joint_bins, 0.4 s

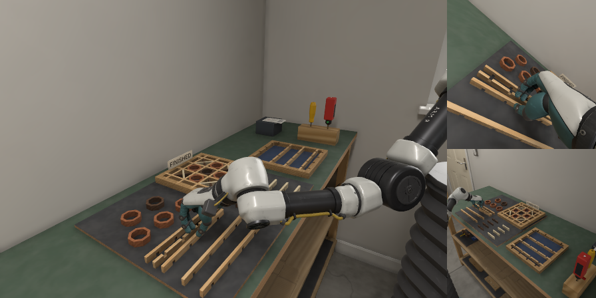R joints 38 -13 57 -47 -63 54, 657 -195 49, 15 -11 -98, 76 -62 19, 11, tips 15 33 124, 24 59 125, 6 59 125, -10 40 66, -21 39 60. Torso joints 396. Base. Camera 633 346 469, -9 -93 -36, -99 11 -2

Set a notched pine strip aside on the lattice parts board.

176 122 45 126 138 161 27 128 128 128 128 128 128 128 128 128 128 128 128 128 128 128 128 128 128 128
